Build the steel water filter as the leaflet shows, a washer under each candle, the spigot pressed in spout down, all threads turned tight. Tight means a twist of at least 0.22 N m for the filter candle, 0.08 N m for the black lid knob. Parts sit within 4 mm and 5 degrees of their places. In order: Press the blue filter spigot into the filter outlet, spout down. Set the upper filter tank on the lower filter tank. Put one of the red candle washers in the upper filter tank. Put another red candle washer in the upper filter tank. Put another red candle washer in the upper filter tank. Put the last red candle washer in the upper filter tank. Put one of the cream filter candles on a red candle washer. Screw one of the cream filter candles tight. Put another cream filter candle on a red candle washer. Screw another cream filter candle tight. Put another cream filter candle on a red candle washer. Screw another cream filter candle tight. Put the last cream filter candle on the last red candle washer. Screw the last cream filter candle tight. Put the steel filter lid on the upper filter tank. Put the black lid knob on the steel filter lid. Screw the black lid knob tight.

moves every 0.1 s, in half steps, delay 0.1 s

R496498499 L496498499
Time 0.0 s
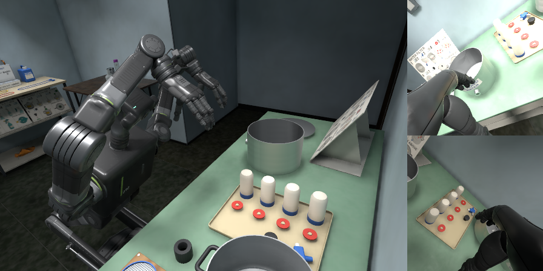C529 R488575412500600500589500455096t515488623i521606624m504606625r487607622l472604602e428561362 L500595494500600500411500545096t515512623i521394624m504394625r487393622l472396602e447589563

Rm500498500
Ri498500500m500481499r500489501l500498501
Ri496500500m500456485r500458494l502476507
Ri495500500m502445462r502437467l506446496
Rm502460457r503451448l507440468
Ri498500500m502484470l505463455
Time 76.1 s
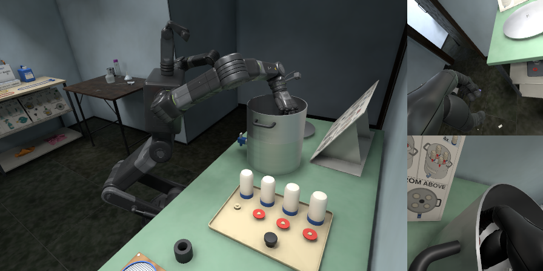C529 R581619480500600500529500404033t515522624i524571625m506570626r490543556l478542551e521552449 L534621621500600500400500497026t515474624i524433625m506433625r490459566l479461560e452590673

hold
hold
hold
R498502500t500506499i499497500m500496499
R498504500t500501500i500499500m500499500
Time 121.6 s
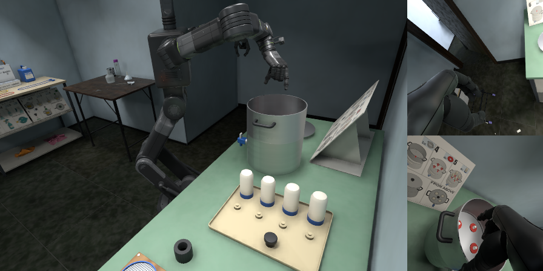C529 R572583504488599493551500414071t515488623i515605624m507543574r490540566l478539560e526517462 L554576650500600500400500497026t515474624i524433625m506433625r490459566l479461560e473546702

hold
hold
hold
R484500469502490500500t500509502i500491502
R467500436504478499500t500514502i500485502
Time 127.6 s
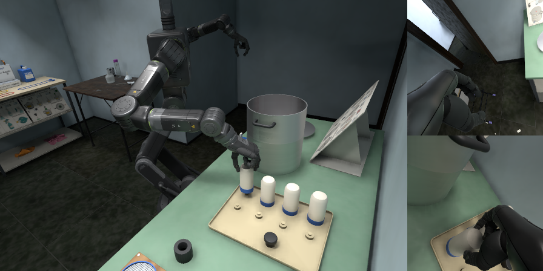C529 R529627422500600500600500498025t515519624i514575625m506544569r490540561l479540555e431577442 L554576650500600500400500497026t515474624i524433625m506433625r490459566l479461560e473546702

R517400519500488502500e513474482
R521384523500486502500m500500497r500501498l500501498e522470477
R523374524500486500500e532468475
R523372524500486500500e539466472
R525372524500486500500t501520495m500501498r499501499l500501499e545464470
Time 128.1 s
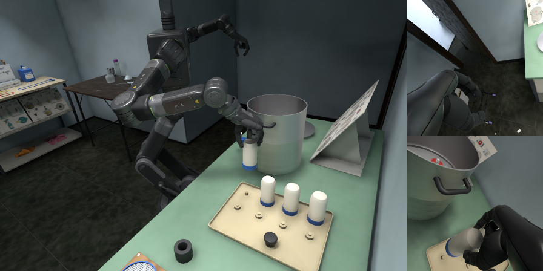C529 R533600427500600500600500508025t515519624i515576625m506544565r490541558l479540552e437570436 L554576650500600500400500497026t515474624i524433625m506433625r490459566l479461560e473546702

R525374524500486502500e553462470
R523386522500486500500
R519408521500488500500r500501499l500501499
R519434521500488500500
R524454526500484502500
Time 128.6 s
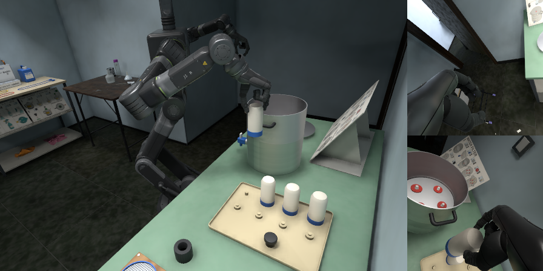C529 R538573432500600500598500520026t515519624i515576625m506545563r490542556l478542551e448561430 L554576650500600500400500497026t515474624i524433625m506433625r490459566l479461560e473546702

R530468531500482502500
R533474535500480500500
R540476543500474500500
R550476554500468500500
R562478570500458500500
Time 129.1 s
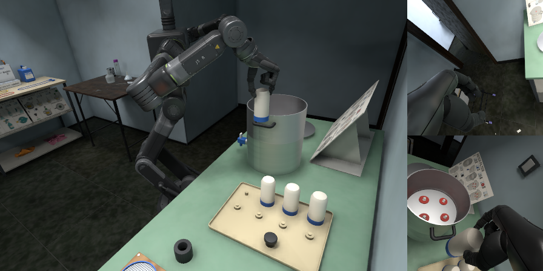C529 R546566441500600499593500538026t515519624i515576625m506545563r490542556l478542551e458552428 L554576649500600500400500497026t515474624i524433625m506433625r490459566l479461560e473546702

R576484585500450500500
R585490594500444500500
R588494597500442500500
R588496599502440498500e609426525
R586498596502442498500e614430538
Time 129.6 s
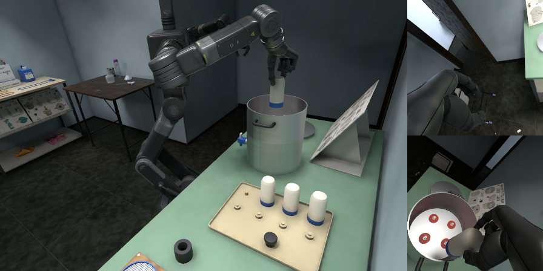C529 R565563462500600499566501575026t515519624i515576625m506545563r490542556l478542551e483535430 L554576650500600500400500497026t515474624i524433625m506433625r490459566l479461560e473546702

R578496587500448498500
R562498570500458498500
R541498547500472498500t500520496i503479495r500501500
R517498521500486498500
R501496504
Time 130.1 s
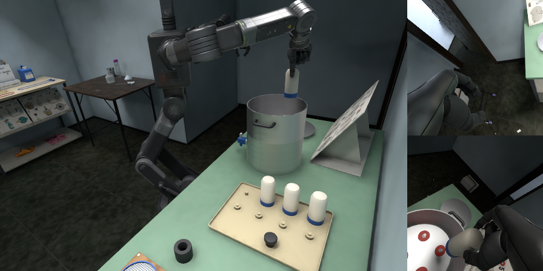C529 R582564480500600500535500594026t514519624i515575626m506545563r490543556l478542551e502526439 L555576650500600500400500497026t515474624i524433625m506433625r490459566l479461560e473546702

hold
hold
hold
hold
hold
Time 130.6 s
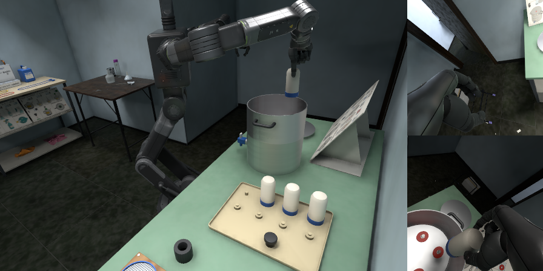C529 R581563480501600500535500594026t514519624i516575625m506545563r490543556l478542551e502526438 L554576650500600500400500497026t515474624i524433625m506433625r490459566l479461560e473546702

R496498499t503521495
hold
hold
hold
hold
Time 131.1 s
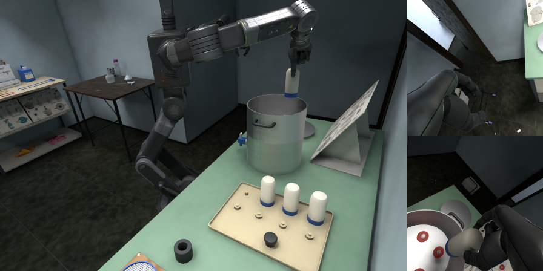C529 R581564480501600500535500594026t514519624i516575625m506545563r490543556l478542551e502526438 L554576650500600500400500497026t515474624i524433625m506433625r490459566l479461560e473546702

Re499482504
Re497472506
Re497466508
Re497468508
Re497470508
